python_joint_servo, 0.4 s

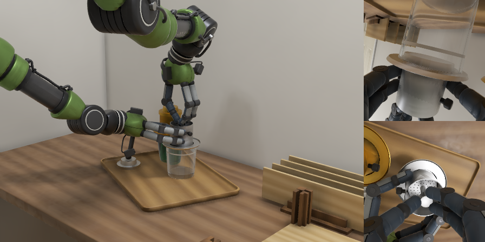R joints -17 28 57 33 -76 103, 601 -17 157, -1 -12 -99, -2 -99 12, 7, tips 0 -13 145, 12 10 146, -12 12 146. L joints -18 10 42 15 25 -102, 598 -15 115, 60 -78 -19, 77 62 -15, 53, tips 0 34 146, 12 -34 146, -12 -37 147. Torso joints 812. Base. Camera -383 -857 532, 73 62 -28, 65 -76 1
right.servo_j([-0.297, 0.480, 0.994, 0.572, -1.323, 1.793])
right.gripper.move(0.007)
right.move_thumb(0.000, -0.013, 0.145)
right.move_index(0.012, 0.010, 0.146)
right.move_middle(-0.012, 0.012, 0.146)
left.servo_j([-0.313, 0.168, 0.735, 0.254, 0.438, -1.785])
left.gripper.move(0.053)
left.move_thumb(0.000, 0.034, 0.146)
left.move_index(0.012, -0.034, 0.146)
left.move_middle(-0.012, -0.037, 0.147)
torso.move(0.812)
base.move(0.000, 0.000, 0.000)

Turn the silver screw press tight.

right.servo_j([-0.345, 0.380, 1.154, 0.214, -0.972, 2.751])
right.gripper.move(0.000)
right.move_thumb(0.000, -0.002, 0.140)
right.move_index(0.012, 0.003, 0.143)
right.move_middle(-0.012, 0.003, 0.142)
left.servo_j([-0.310, 0.170, 0.731, 0.252, 0.437, -1.781])
left.gripper.move(0.038)
left.move_thumb(0.000, 0.023, 0.143)
left.move_index(0.012, -0.023, 0.145)
left.move_middle(-0.012, -0.025, 0.145)
